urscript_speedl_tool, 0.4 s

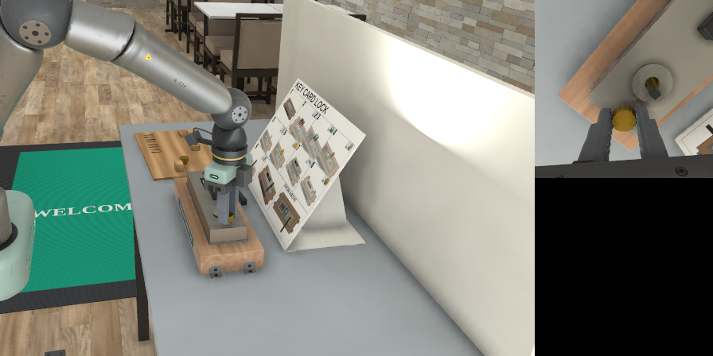R -45 554 993, 1 100 0, 43 0 90, 23. Base. Camera 656, 3 43 90, 100 -6 0

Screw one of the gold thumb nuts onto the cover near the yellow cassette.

speedl(in_tool([0.002, -0.002, 0.008, 0.02, -0.01, 1.85]), a=5)
rq_move(255)
set_base([0.000, 0.000, 0.000])
